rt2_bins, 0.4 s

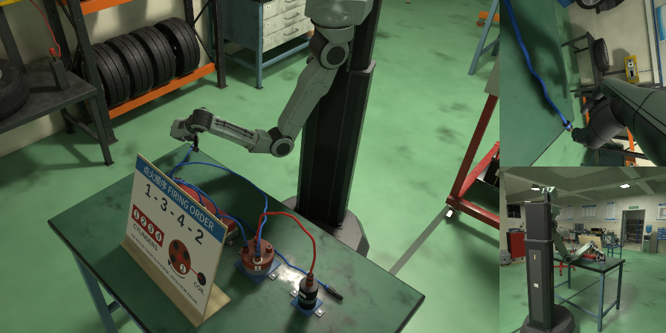R 299 -490 860, -57 -8 -82, 14 -99 0, 21, tips 20 28 148, 20 84 150, 8 52 89, -14 49 79. Base. Camera 1470 389 1920, -68 -35 -64, -45 90 -1

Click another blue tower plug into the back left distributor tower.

0 115 127 104 128 127 128 229 128 132 128 129 124 128 128 128 127 128 128 128 128 128 128
